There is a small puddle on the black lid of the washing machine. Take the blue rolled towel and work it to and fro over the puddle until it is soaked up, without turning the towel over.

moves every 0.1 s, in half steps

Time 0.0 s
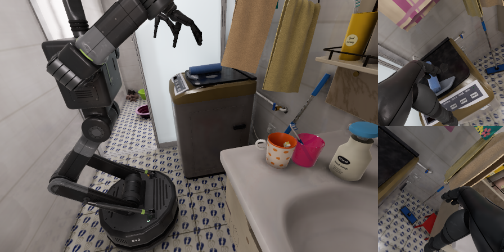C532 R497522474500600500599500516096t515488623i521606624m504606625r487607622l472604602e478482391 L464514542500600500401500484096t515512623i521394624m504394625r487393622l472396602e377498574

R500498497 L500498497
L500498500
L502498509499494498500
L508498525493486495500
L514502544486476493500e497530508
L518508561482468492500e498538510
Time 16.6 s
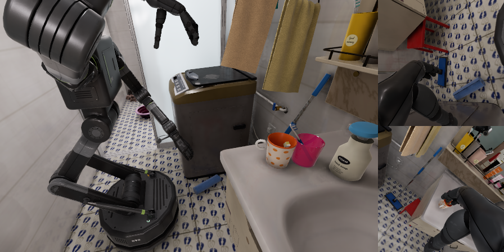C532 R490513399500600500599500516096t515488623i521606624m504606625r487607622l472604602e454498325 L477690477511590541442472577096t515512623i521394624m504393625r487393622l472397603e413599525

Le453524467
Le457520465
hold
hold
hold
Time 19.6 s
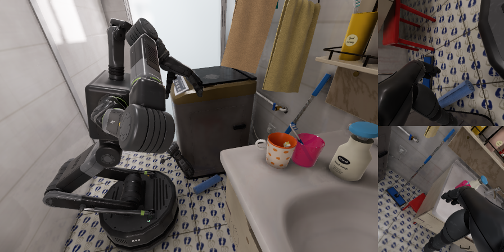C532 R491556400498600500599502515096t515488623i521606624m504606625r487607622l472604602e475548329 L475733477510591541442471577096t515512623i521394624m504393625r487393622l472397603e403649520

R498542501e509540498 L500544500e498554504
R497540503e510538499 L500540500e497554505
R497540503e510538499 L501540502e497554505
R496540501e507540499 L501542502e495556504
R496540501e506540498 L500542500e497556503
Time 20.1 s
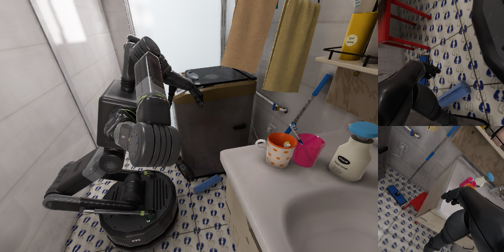C532 R491568400498600500599502515096t515488623i521606624m504606625r487607622l472604602e477558328 L476745477510590541443471577096t515512623i521394624m504393625r487393622l472397603e403663521

R496538501e507540499 L500538500e495556504
R496536501e507540502 L501536502e495556504
R494528500500500500500e508538503 L504530502500500497500e494556505
R493518501500500497500e507528505 L506520500e494548505
R492510499e501518502 L504510502e496530501
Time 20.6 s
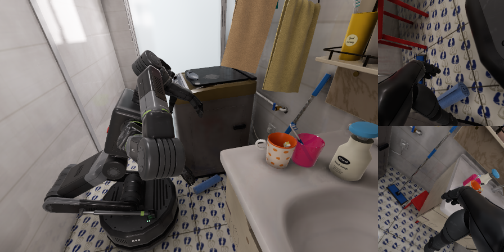C532 R491576399499600500599501515096t515488623i521606624m504606625r487607622l472604602e479567329 L476753477511590541442472577096t515512623i521394624m504393625r487393622l472397603e401677523

R493500501e497504500 L504500502
hold
R497500503 L497500500500500500500
L497502500
hold
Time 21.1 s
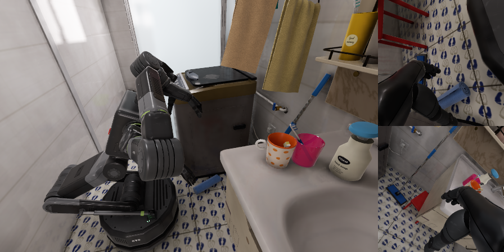C532 R490576399500600500599500515096t515488623i521606624m504606625r487607622l472604602e478567329 L477753478511590541442472577096t515512623i521394624m504393625r487393622l472397603e401678523

hold
hold
hold
hold
hold
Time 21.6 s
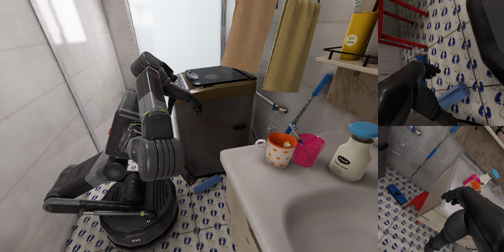C532 R490576399500600500599500515096t515488623i521606624m504606625r487607622l472604602e478567329 L477753478511590541442472577096t515512623i521394624m504393625r487393622l472397603e401678522

hold
hold
hold
hold
hold
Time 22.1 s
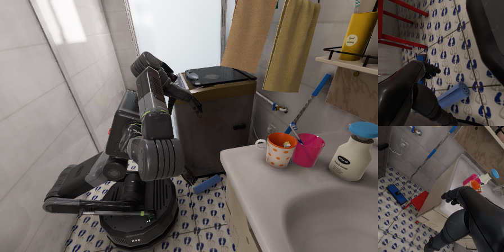C532 R490576399500600500599500515096t515488623i521606624m504606625r487607622l472604602e478567329 L477753478511590541442472577096t515512623i521394624m504393625r487393622l472397603e401678522

hold
hold
hold
hold
hold
